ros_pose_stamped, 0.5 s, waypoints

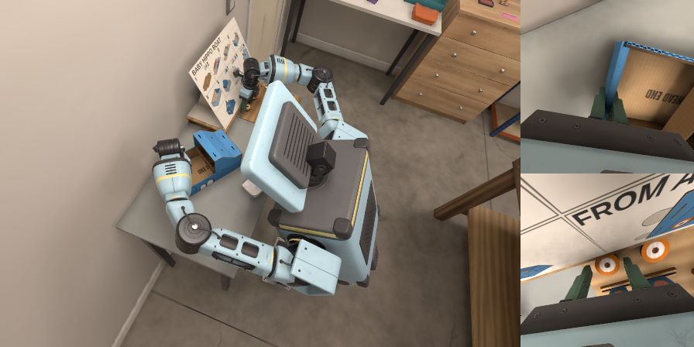R 518 -435 909, 0 1 -100, -10 -99 -1, 57. L 612 66 906, 0 0 -100, -50 -86 0, 9. Base. Camera 227 457 1881, 8 -49 -87, -93 -36 12
right_pose: {position: {x: 0.5177, y: -0.4346, z: 0.9090}, orientation: {x: -0.999, y: 0.051, z: -0.002, w: 0.003}}
right_gripper: {position: 0.0567}
left_pose: {position: {x: 0.6116, y: 0.0660, z: 0.9058}, orientation: {x: -0.965, y: 0.261, z: 0.002, w: 0.001}}
left_gripper: {position: 0.0087}
base: {forward: 0.0000, left: 0.0000, turn_left: 0.000}

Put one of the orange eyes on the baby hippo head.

right_pose: {position: {x: 0.5181, y: -0.4345, z: 0.8992}, orientation: {x: -0.999, y: 0.051, z: -0.003, w: 0.002}}
right_gripper: {position: 0.0410}
left_pose: {position: {x: 0.6118, y: 0.0660, z: 0.9063}, orientation: {x: -0.966, y: 0.260, z: 0.001, w: 0.000}}
left_gripper: {position: 0.0000}
base: {forward: 0.0000, left: 0.0001, turn_left: 0.000}
